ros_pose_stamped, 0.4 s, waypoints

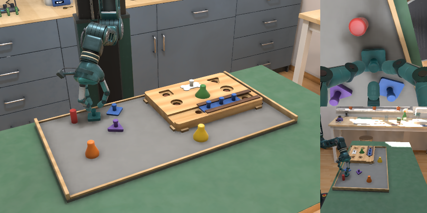R 366 -145 66, 0 0 -100, -71 70 0, 29, tips 0 -23 152, 20 11 152, -20 11 152. Base. Camera 1495 -284 699, -82 28 -50, 33 94 -2
pose: {position: {x: 0.3661, y: -0.1447, z: 0.0659}, orientation: {x: -0.386, y: 0.922, z: 0.000, w: 0.003}}
gripper: {position: 0.0290}
thumb: {thumb_x: 0.0000, thumb_y: -0.0228, thumb_z: 0.1522}
index: {index_x: 0.0196, index_y: 0.0113, index_z: 0.1522}
middle: {middle_x: -0.0198, middle_y: 0.0114, middle_z: 0.1522}
base: {forward: 0.0000, left: 0.0000, turn_left: 0.000}

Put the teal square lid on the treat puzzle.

pose: {position: {x: 0.3662, y: -0.1459, z: 0.0444}, orientation: {x: -0.386, y: 0.922, z: -0.001, w: 0.002}}
gripper: {position: 0.0288}
thumb: {thumb_x: 0.0000, thumb_y: -0.0224, thumb_z: 0.1522}
index: {index_x: 0.0189, index_y: 0.0110, index_z: 0.1522}
middle: {middle_x: -0.0195, middle_y: 0.0111, middle_z: 0.1522}
base: {forward: 0.0001, left: 0.0000, turn_left: 0.000}
